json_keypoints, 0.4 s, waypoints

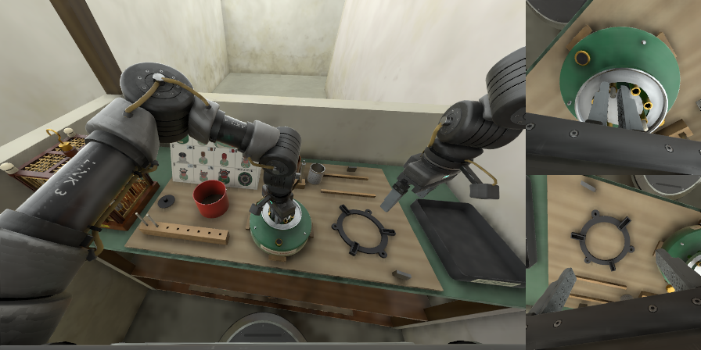R 399 -360 293, 1 0 -100, -34 94 0, 110. L 439 -45 139, 0 0 -100, 87 49 0, 13. Base. Head 0 45. Camera 130 0 651, 71 0 -71, 0 -100 0
{"right": {"points": [398.2, -359.8, 412.9, 421.5, -421.1, 293.2, 376.8, -299.0, 292.6]}, "left": {"points": [439.3, -44.5, 259.2, 453.8, -36.8, 139.2, 424.6, -53.0, 139.3]}, "base": [0.0, 0.0, 0.000], "head": [-0.002, 0.789]}

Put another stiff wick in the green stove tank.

{"right": {"points": [399.1, -359.8, 412.9, 422.3, -421.1, 293.2, 377.6, -299.0, 292.6]}, "left": {"points": [440.0, -44.9, 256.3, 457.0, -35.4, 136.3, 422.4, -54.6, 136.4]}}
